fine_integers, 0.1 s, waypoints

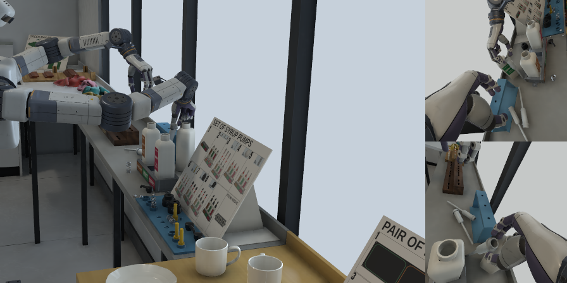R 684 -1 183, -17 24 -96, 56 82 11, 34, tips 15 22 124, 24 71 125, 7 72 125, -10 40 66, -21 39 60. L 600 199 281, -1 0 -100, -64 77 0, 46, tips 15 -16 124, 24 -77 125, 6 -77 126, -10 -40 66, -21 -40 59. Base. Camera 44 -1988 659, 36 90 -25, 93 -36 4
68421,-113,18258,-8295,-27721,-2682,3442,1509,2207,12441,2363,7135,12527,674,7163,12488,-978,4020,6621,-2093,3934,5957,60007,19930,28093,10720,-29444,-23,4583,1523,-1631,12412,2424,-7708,12541,619,-7720,12564,-995,-4023,6633,-2111,-3953,5916,0,0,0

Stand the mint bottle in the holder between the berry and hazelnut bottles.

68438,-110,18308,-8299,-27723,-2682,1475,1518,3149,12444,2365,6208,12535,675,6257,12495,-984,4024,6446,-2149,3936,5948,60024,19881,28061,10684,-29489,73,4665,1525,-1589,12419,2425,-7691,12538,612,-7678,12469,-999,-4032,6569,-2086,-3955,5931,0,0,0
